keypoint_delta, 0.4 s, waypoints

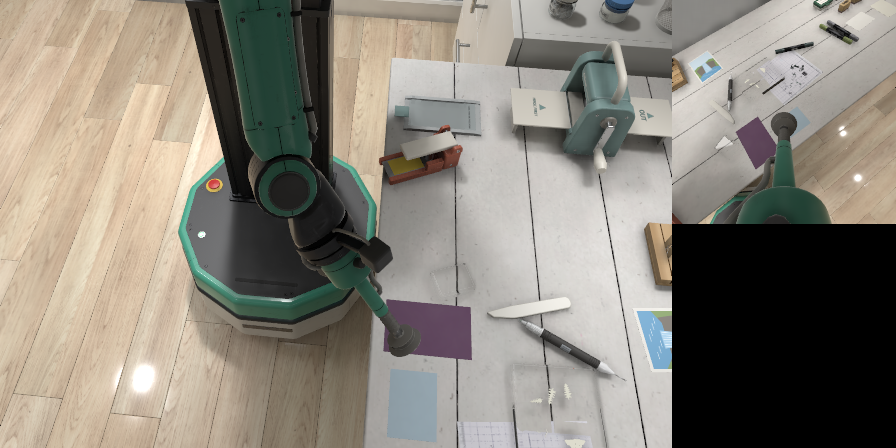R 91 702 269, 52 78 -35, -61 6 -79, 40. Camera 867, 1 85 53, 100 -1 0

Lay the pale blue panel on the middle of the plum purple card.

R500598500
